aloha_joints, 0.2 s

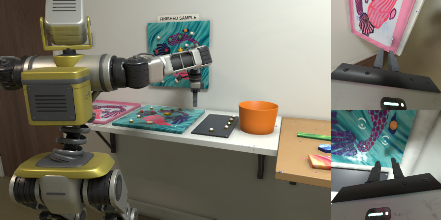R joints 101 51 -116 60 -75 78 -85, 536 -430 62, 1 0 -100, 100 1 1, 30. L joints 117 80 -117 126 -104 56 -59, 445 282 131, 54 -20 -82, -77 28 -57, 14. Torso joints 339. Base. Camera -869 -394 416, 96 8 -27, 8 -100 -2
[2.034, 1.399, -2.035, 2.206, -1.810, 0.975, -1.031, 0.13, 1.758, 0.884, -2.021, 1.043, -1.310, 1.364, -1.479, 0.28, 0.339, 0.000, 0.000, 0.000]

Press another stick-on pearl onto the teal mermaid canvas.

[2.034, 1.399, -2.035, 2.206, -1.811, 0.976, -1.030, 0.13, 1.762, 0.978, -2.017, 1.025, -1.327, 1.378, -1.586, 0.28, 0.339, 0.000, 0.000, 0.000]
